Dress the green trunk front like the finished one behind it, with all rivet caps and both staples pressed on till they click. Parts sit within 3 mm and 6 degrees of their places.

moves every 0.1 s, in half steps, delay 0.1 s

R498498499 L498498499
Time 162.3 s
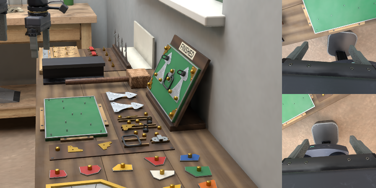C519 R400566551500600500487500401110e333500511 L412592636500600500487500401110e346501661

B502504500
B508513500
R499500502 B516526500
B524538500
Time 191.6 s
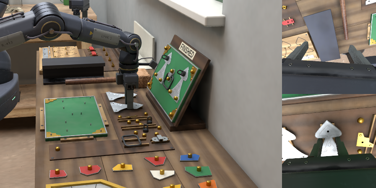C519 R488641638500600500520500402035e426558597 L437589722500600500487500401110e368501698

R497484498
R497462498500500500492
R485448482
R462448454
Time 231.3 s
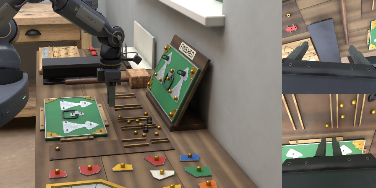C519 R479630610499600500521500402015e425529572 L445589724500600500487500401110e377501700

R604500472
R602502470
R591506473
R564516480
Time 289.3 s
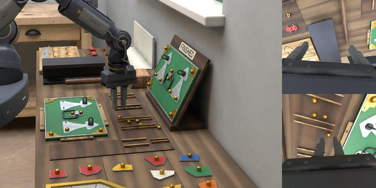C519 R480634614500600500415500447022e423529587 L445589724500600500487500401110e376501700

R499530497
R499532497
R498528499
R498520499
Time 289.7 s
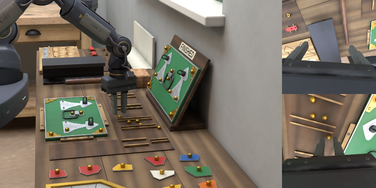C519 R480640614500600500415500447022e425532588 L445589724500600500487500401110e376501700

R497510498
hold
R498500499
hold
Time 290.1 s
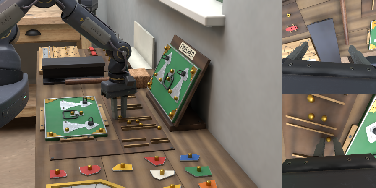C519 R480643614500600500415500447022e426533589 L445589724500600500487500401110e376501700

R498498499500500500477
hold
hold
hold
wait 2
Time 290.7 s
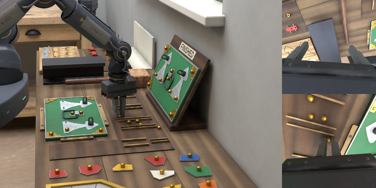C519 R480643614500600500415500447011e426533589 L445589724500600500487500401110e376501700

R498494499
R498476499
R492454498500496500500
R463442487500488500500
R433444476500476500500
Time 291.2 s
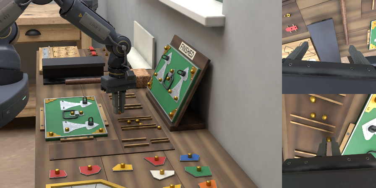C519 R477635614500600500417500444011e422527587 L445589724500600500487500401110e376501700

R410464467500460500500
R401484463499448502500
R394496462499440502500
R396500463500440500500
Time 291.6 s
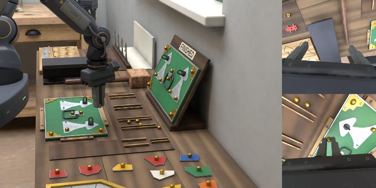C519 R458630607500600500440500420011e412515578 L445589724500600500487500401110e377501700

R392502463500446500500e458466454
R398504464499458502500
R422514471499476502500
R450520482500488500500
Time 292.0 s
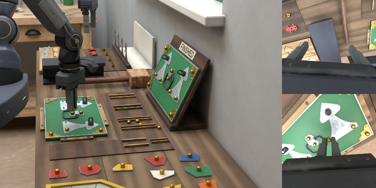C519 R439632601500600500467500406011e404509571 L445589724500600500487500401110e377501700

R475516492
hold
hold
hold
R499506497
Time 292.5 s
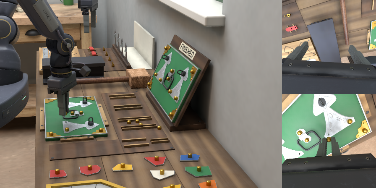C519 R436634600500600500469500405011e404509571 L445589724500600500487500401110e377501700

R499514497499500502500
R499520497
R501520498
R501518498
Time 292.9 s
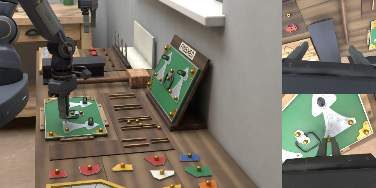C519 R436638599499600499469499405011e407511573 L445589724500600500487500401110e377501700

R498516499
R498514499
R498514499
R498512499
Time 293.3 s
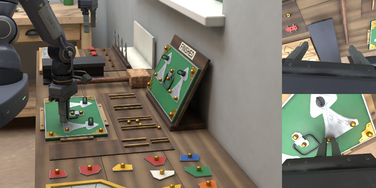C519 R436640599500600499469499405011e409513574 L445589724500600500487500401110e377501700

R498516499
hold
hold
R499506497
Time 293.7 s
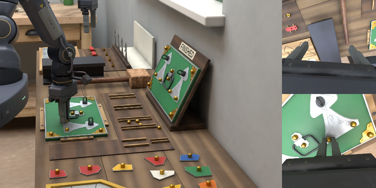C519 R436641600500600499469499405012e409513575 L445589724500600500487500401110e377501700

R499500497
hold
hold
R498498499
hold
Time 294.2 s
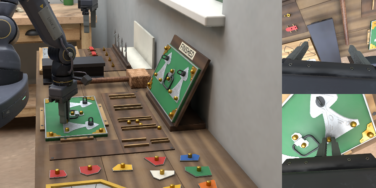C519 R436641600500600500469499405011e409513575 L445589724500600500487500401110e377501700

hold
hold
R498498499500500500510
R498498499500500500508
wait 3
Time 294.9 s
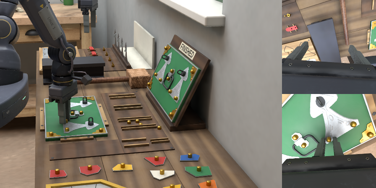C519 R436641600499600499469499405019e409513575 L445589724500600500487500401110e377501700

R499480497
R504458498500504500500
R532446501501516498500
R568450504501528498500
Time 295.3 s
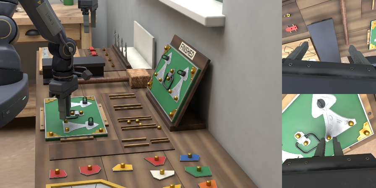C519 R438634600500600500465500406019e405510572 L445589724500600500487500401110e377501700

R590468505500544500500
R595486506500558500500
R586498505500564500500
R579498505500566500500
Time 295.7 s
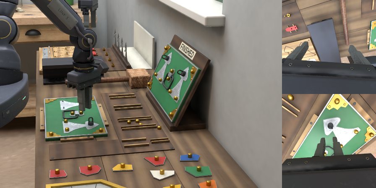C519 R457630601499600500433499426019e410514575 L445589724500600500487500401110e377501700

R579498505500566500500
R581500505499564497500
R593502505499558497500
R602504505501550498500
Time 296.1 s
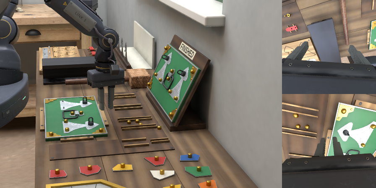C519 R475630602500600499407499463019e418522582 L445589724500600500487500401110e376501700

R586514505501534498500
R555524503501518498500
R526520499
R508508498501502498500
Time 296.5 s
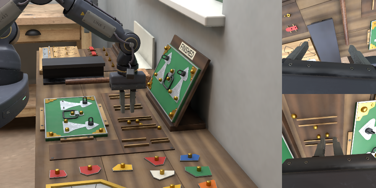C519 R488634603499600500402499479019e425532585 L445589724500600500487500401110e376501700

hold
hold
R498508499
R498518499
R498530499
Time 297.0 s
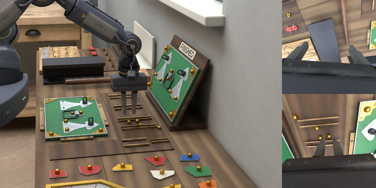C519 R488635603500600500402500480019e426533585 L445589724500600500487500401110e376501700

R497534498498500499500
R498530499
R498520499
R498510499
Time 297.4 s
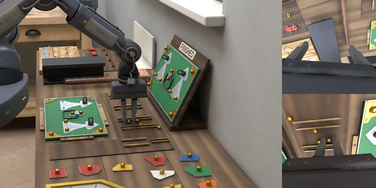C519 R488642603500600499402500480019e428536586 L445589724500600500487500401110e376501700

hold
hold
hold
R498498499500500500480
hold
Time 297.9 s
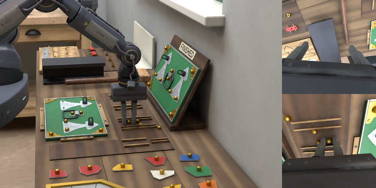C519 R488643603500600499402500480019e428536586 L445589724500600500487500401110e376501700

hold
hold
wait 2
R499486497
R498464499500498500500
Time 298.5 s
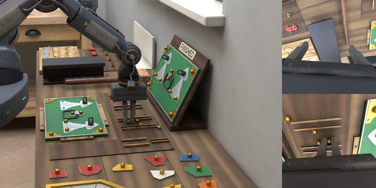C519 R488642603500600499402500480011e428536586 L445589724500600500487500401110e376501700

R482446506500494500500
R453442520500486500500
R425452534500474500500
R406472544500460500500e455448496
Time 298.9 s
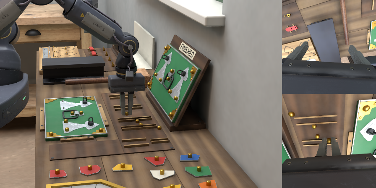C519 R483632606501600499404501473011e421526586 L445589724500600500487500401110e376501700

R403492544501450503500e461460495
R407498542501442503500e468468499
R412500541500438500500e471472501
R412498541500438500500
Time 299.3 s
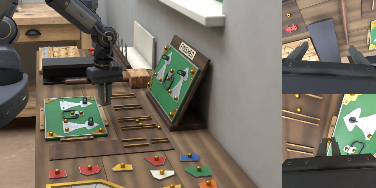C519 R464630615500600500420500440011e413518586 L445589724500600500487500401110e376501700

R411500539500440500500
R406498544502440501500
R402500546502448501500
R402502546499462502500
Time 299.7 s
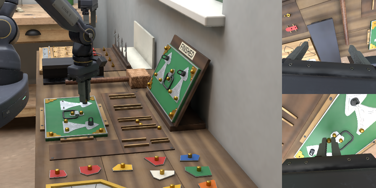C519 R443631626501600500457500410011e407513587 L445589724500600500487500401110e377501700

R416510538499476502500
R440518527500486500500
R467520513500492500500
hold
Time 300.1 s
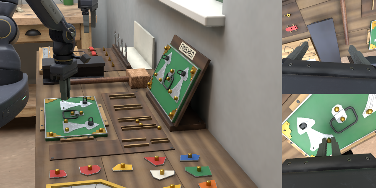C519 R430633632500600499468500405011e403512593 L445589724500600500487500401110e377501700

hold
hold
hold
R498506499503502499500
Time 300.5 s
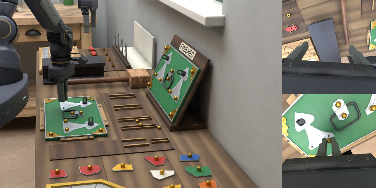C519 R430634632500600499469499405011e403513593 L445589724500600500487500401110e377501700

R500514500
R498520499
R498520499
R498518499
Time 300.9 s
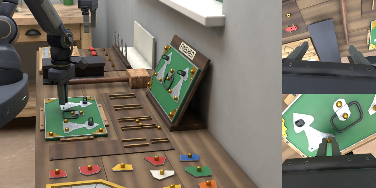C519 R430638632500600500468501405011e405514595 L445589724500600500487500401110e377501700

R499516497
R499514497
R498512499
R498512499
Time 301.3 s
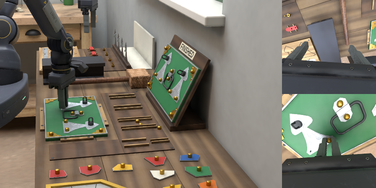C519 R430641632500600500468500405011e406516597 L445589724500600500487500401110e377501700

R498514499
R498516499
R498514499
R498506499
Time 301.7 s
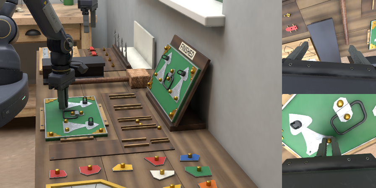C519 R430641632500600500468500405012e406516597 L445589724500600500487500401110e377501700

R498500499
R498498499
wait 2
R498498499500500500511
hold
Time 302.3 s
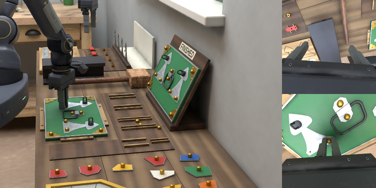C519 R430641632500600500468500405011e406516597 L445589724500600500487500401110e377501700

hold
hold
hold
hold
R499486497
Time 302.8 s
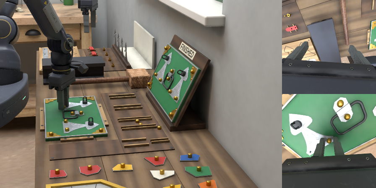C519 R430641632500600500468500405022e406516597 L445589724500600500487500401110e377501700

R499464497
R520448491500506500500
R552448475500516500500
R584462462500528500500
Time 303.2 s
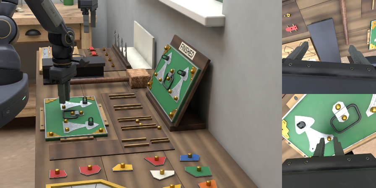C519 R435632630500600500464500407022e404513591 L445589724500600500487500401110e377501700

R599482457500538500500
R603494457500548500500
R599500457500558500500
R599500457500564500500e537530492
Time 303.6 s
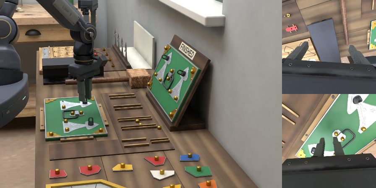C519 R456630621500600500435500424022e411516587 L445589724500600500487500401110e377501700

R596500457500566500500
R597498456499562497500
R600498455499558497500
R604500455498550499500
